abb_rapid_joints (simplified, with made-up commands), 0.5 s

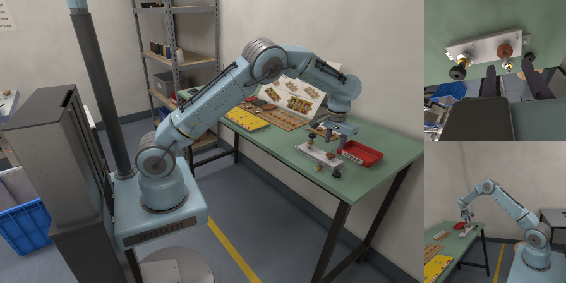R joints 15 45 14 74 -32 73 -32, 671 -81 943, 0 0 -100, 20 -98 0, 42. Torso joints 483. Base. Camera 24 -607 1386, 29 81 -52, 93 -36 -3
MoveAbsJ [14.8,45.5,13.5,73.6,-31.6,73.5,-32.2], v10, fine, tool0;
g_MoveTo 41.7;
Set_torso [483.2];
Set_base [0.0,0.0,0.0];

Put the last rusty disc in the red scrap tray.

MoveAbsJ [14.9,48.8,13.1,75.5,-30.4,67.2,-29.6], v100, fine, tool0;
g_MoveTo 36.8;
